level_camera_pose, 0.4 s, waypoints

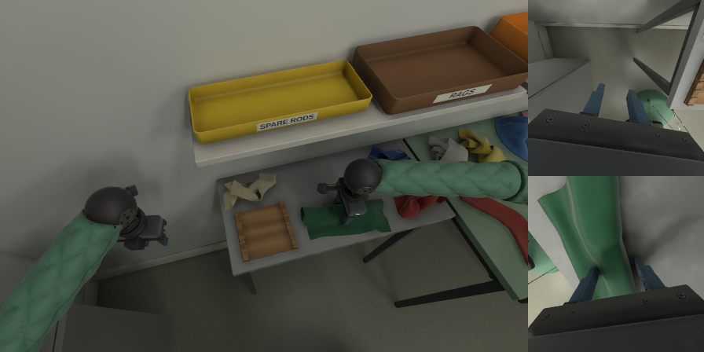R 228 732 318, 0 100 0, -12 0 99, 66. L -308 646 199, 0 100 0, 100 0 4, 40. Base. Camera 748, -2 85 52, 100 3 0
R557683330500600500488500599066 L423661300500600500600500504040 B500500500

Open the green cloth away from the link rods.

R557683330500600500488500599060
